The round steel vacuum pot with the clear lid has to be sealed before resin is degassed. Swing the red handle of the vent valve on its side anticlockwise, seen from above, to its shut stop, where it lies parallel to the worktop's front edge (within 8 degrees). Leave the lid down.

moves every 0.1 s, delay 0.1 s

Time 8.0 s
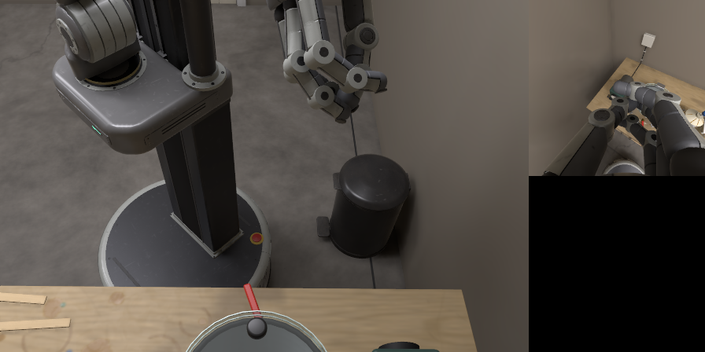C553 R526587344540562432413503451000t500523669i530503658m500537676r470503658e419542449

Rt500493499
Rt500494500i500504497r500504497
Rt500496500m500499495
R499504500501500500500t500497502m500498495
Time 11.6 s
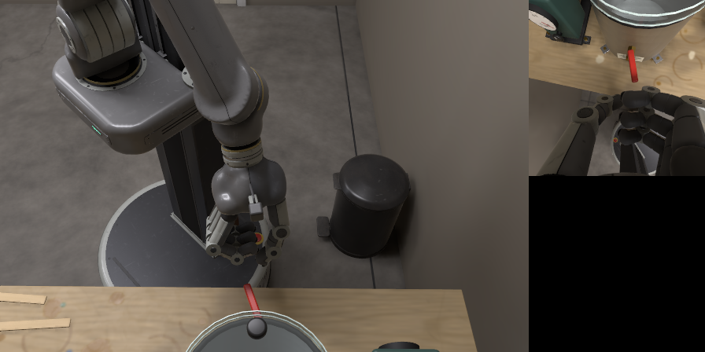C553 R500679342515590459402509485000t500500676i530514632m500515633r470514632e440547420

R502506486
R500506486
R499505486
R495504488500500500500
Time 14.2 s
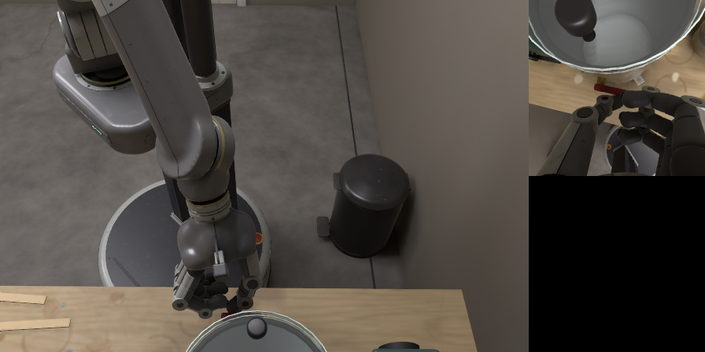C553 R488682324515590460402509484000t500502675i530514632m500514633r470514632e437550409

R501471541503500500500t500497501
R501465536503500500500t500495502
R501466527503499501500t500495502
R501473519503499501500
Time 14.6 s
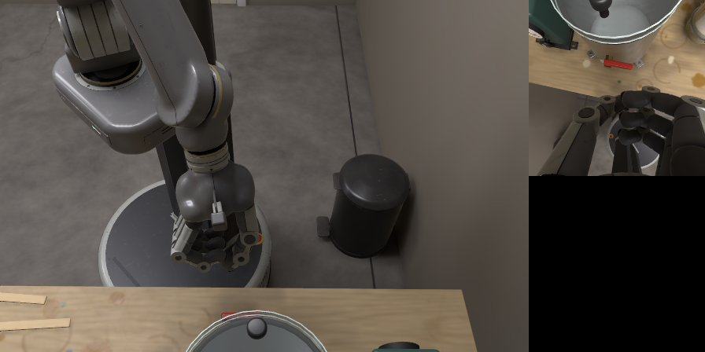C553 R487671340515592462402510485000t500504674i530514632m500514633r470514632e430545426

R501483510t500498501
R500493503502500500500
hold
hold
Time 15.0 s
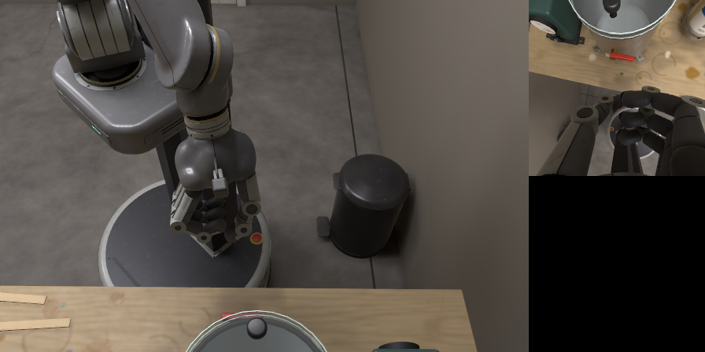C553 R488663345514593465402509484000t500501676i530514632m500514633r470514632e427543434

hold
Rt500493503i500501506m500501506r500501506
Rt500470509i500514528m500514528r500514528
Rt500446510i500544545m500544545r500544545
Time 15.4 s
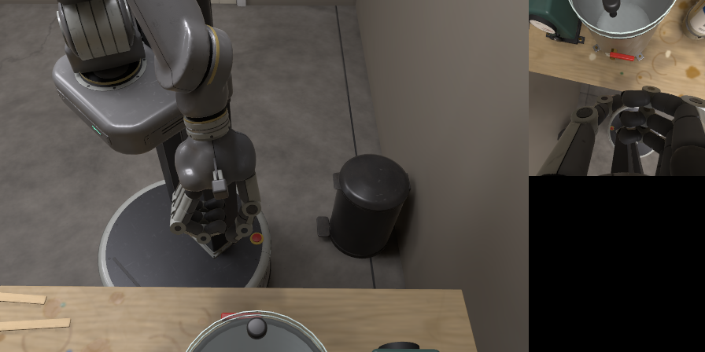C553 R488663345514593466402509484000t500498677i530515636m500515637r470515636e428543434

Rt500424501i500564538m500564537r500564538
Rt500439495i500556517m500556516r500556517
Rt500457491m500531502
Rt500475491i500513498m500512498r500513498
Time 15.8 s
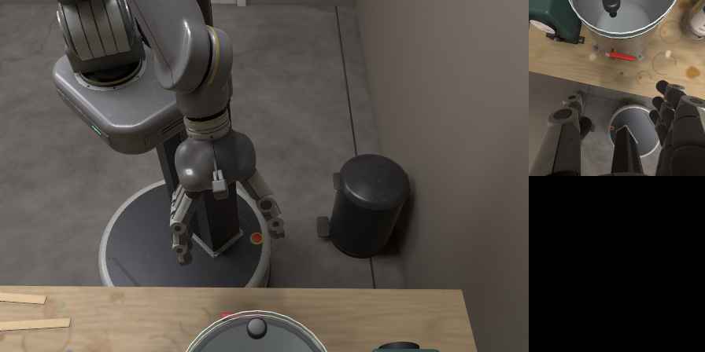C553 R488663345514593466402509484131t500426683i530580680m500580680r470580680e428543434

Ri500508498m500507498r500508498
Rt500493497m500505499
hold
Ri500501500r500501500
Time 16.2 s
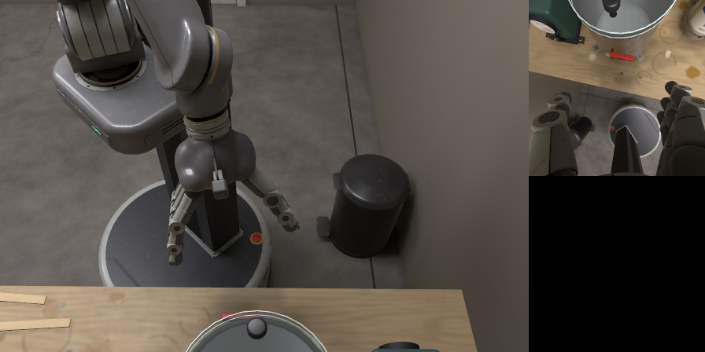C553 R488663345514593466402509484153t500408676i530590678m500590678r470590678e428543434

hold
hold
hold
hold
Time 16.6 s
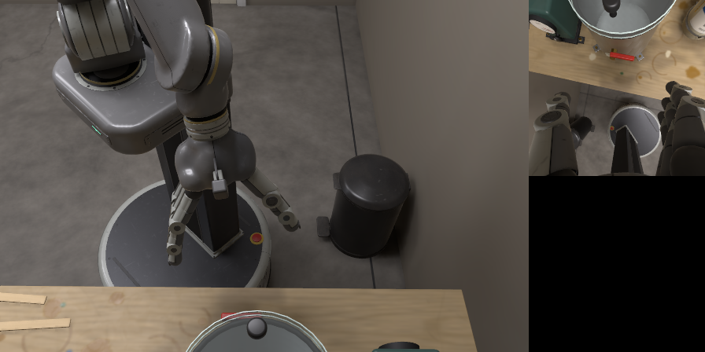C553 R488663345514593466402509484153t500407676i530591678m500591678r470591678e428543434

hold
hold
hold
hold
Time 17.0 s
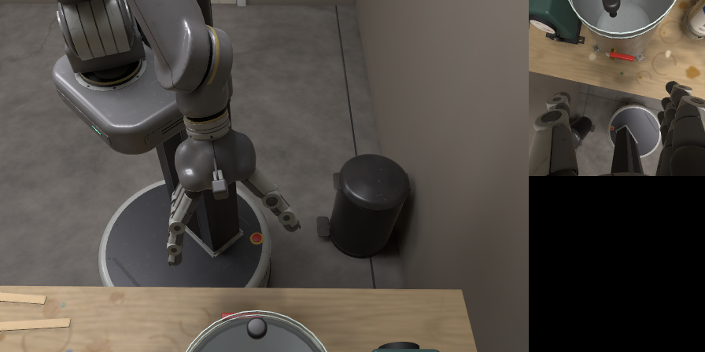C553 R488663345514593466402509484153t500407676i530590678m500591678r470590678e428543434

done
